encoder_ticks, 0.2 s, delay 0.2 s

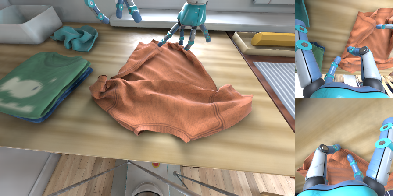R joints 72 28 -76 63 80 -77 -140, 543 -138 16, -2 0 -100, -99 -16 2, 27, tips 0 -20 123, 96 0 108, 0 20 123, -94 0 110. L joints 89 38 -85 91 -85 75 27, 473 91 134, -2 -5 -100, 73 -68 2, 26, tips 0 20 123, 96 0 108, 0 -20 123, -96 0 109. Torso joints 400. Base. Head 0 56. Camera 148 0 239, 56 0 -83, 0 -100 0
2871,2364,1180,2767,2960,1171,460,27,0,-20,123,96,0,108,0,20,123,-94,0,110,3066,2478,1078,3080,1083,2906,2353,26,0,20,123,96,0,108,0,-20,123,-96,0,109,400,0,0,2048,2049,2686

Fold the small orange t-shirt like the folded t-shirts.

2869,2360,1180,2760,2958,1174,457,26,0,-19,123,97,0,109,0,21,123,-97,0,108,3066,2478,1078,3079,1083,2906,2353,26,0,19,123,96,0,109,0,-20,123,-96,0,109,400,0,0,2048,2049,2686
